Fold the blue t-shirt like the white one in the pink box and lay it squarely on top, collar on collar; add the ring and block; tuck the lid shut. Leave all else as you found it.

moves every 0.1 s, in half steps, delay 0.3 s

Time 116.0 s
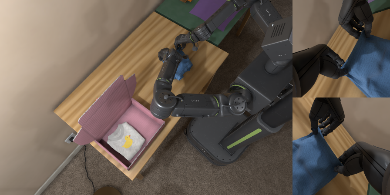C567 R537758435497600501406497535004t513528605i517546606m503543606r490538603l477540592e621695468 L519758417499600503533504406004t513472605i517455606m503456606r489461603l476460592e510697322

R520456486 L519456484495500498500
R517456485 L517456485497500499500
R517458485 L517456485
R517458485e510472493 L515460486
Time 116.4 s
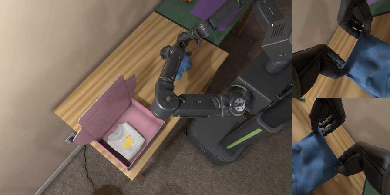C567 R540751432500600500406500535004t513528605i517546606m503543606r490538603l477540592e623690467 L521751414500600501533501406004t513472605i517455606m503456606r489461603l476460592e511693320

R518462487 L515460486
R516464487 L515462486
R514466488 L513464487
R513468489 L513468487500498500500
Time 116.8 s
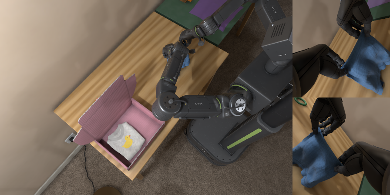C567 R542743430500600500406500535004t513528605i517546606m503543606r490538603l477540592e625685466 L524743412500600500533500406004t513472605i517455606m503456606r489461603l476460592e512691317

R512470492 L513472489e507486492
R512474492500498500500 L511476490
R510478493 L510478493
R509486496 L506484495
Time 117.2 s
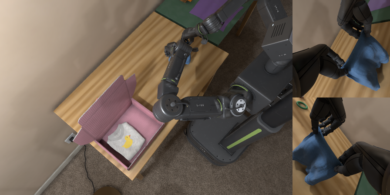C567 R544738427500600500406500535004t513528605i517546606m503543606r490538603l477540592e627682465 L526737409500600500534500406004t513472605i517455606m503456606r489461603l476460592e514689314

hold
hold
hold
hold
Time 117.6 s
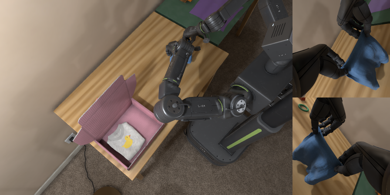C567 R545735427500600500406500534004t513528605i517546606m503543606r490538603l477540592e628681465 L527735408500600500534500406004t513472605i517455606m503456606r489461603l476460592e514688313

hold
hold
hold
hold
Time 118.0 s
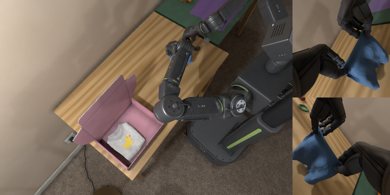C567 R545735427500600500406500534004t513528605i517546606m503543606r490538603l477540592e628681465 L527735408500600500534500406004t513472605i517455606m503456606r489461603l476460592e514688313

hold
hold
hold
hold
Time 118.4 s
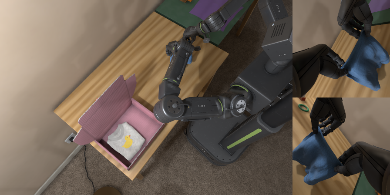C567 R545735427500600500406500534004t513528605i517546606m503543606r490538603l477540592e628681465 L527735408500600500534500406004t513472605i517455606m503456606r489461603l476460592e514688313

hold
hold
hold
hold
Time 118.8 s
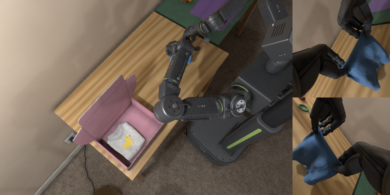C567 R545735427500600500406500534004t513528605i517546606m503543606r490538603l477540592e628681465 L527735408500600500534500406004t513472605i517455606m503456606r489461603l476460592e514688313

hold
hold
hold
hold
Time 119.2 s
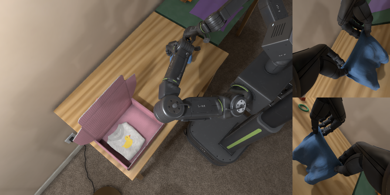C567 R545735427500600500406500534004t513528605i517546606m503543606r490538603l477540592e628681465 L527735408500600500534500406004t513472605i517455606m503456606r489461603l476460592e514688313

hold
hold
hold
hold
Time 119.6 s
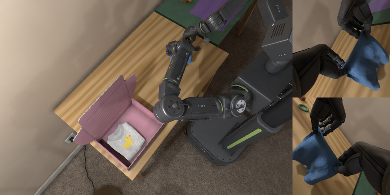C567 R545735427500600500406500534004t513528605i517546606m503543606r490538603l477540592e628681465 L527735408500600500534500406004t513472605i517455606m503456606r489461603l476460592e514688313

hold
hold
hold
hold
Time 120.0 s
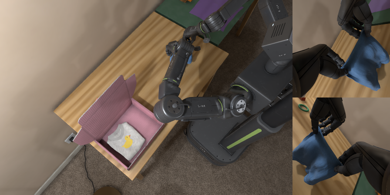C567 R545735427500600500406500534004t513528605i517546606m503543606r490538603l477540592e628681465 L527735408500600500534500406004t513472605i517455606m503456606r489461603l476460592e514688313

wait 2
R503498501
R503492501504500503500 L503494501502500504500
R502486504507500505500 L501486502505500506500
R504482503510500511500 L502480504510500511500
R504478504513500512500 L504478504513500512500
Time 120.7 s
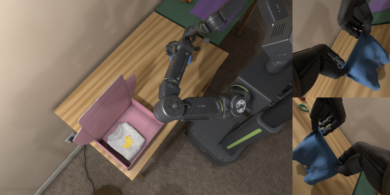C567 R545734427499600501406499534004t513528605i517546606m503543606r490538603l477540592e628681465 L527734409499600501534501406004t513472605i517455606m503456606r489461603l476460592e514688313

R505476506513500513500 L505476506513500513500
R504474509514500515500 L504474507514500515500
R505474511518500518500 L504472509518500518500
R506472513519500520500 L505472511519500520500
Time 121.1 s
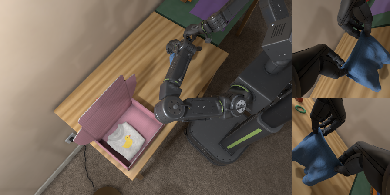C567 R545731428493599507406491534004t513528605i517546606m503543606r490538603l477540592e629679464 L527731410493599507534509406004t513472605i517455606m503456606r489461603l476460592e515687312

R508472512521500521500 L508472512521500521500
R509474513520500521500 L508474512521500521500e504494500
R509476513521500521500e516486496 L509476513522500522500
R510476515521500521500e520476490 L507476514522500522500
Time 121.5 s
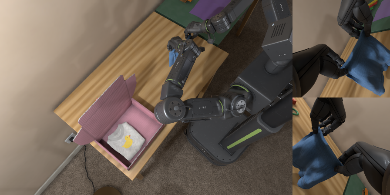C567 R545726430482597519408476532004t513528605i517546606m503544606r490538603l477540592e632676464 L527726412482597518532523408004t513472605i517455606m503456606r489461603l476460592e515687312

R510478515521500521500e520468486 L510478515521500521500
R510480515520500521500e519476488 L510480515521500521500
R510484515519500520500e515486495 L510484515519500520500
R512486514518500518500e513488494 L510486515519500520500
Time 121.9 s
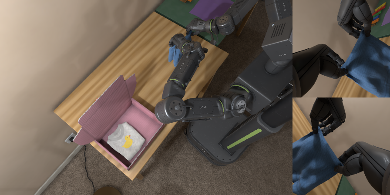C567 R546721433468589532413459527003t513529605i517546606m503544606r490538603l477540592e635672462 L528721415468589532527541413003t513471605i517455606m503456606r489461603l476460592e516686312

R512488514516500514500e512484492 L509488513515500517500
R510490511513500513500e509484491 L508490512513500513500
R506494508e505490493 L505494506509500509500
L504496503
